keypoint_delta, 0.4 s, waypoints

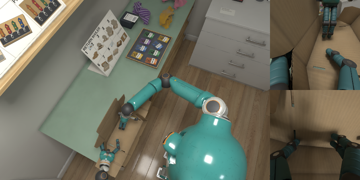R -140 1162 331, -20 98 1, -22 -4 -98, 84, tips 0 -51 145, 12 51 147, -12 50 147. L -215 1146 199, 10 37 92, 95 25 -21, 67, tips 0 39 147, 12 -45 148, -12 -45 148. Base. Camera 2032, -5 90 44, 100 5 0

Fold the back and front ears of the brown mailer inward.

R499508503501500505498501496t500496501i500498501m500500500 L495513495537507485495496510t500514499i500490498m500489498 B500500500
